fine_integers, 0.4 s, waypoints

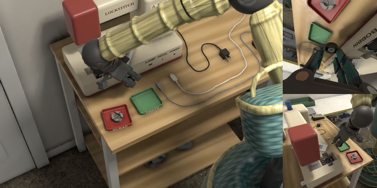R 649 95 110, 12 -49 -87, 97 26 -1, 35. Camera -255 462 1351, 54 -24 -81, -43 -90 -1
64931,9452,11013,16423,21376,-4508,3489

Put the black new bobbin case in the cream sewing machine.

72866,14539,13013,17995,20223,-4947,3243
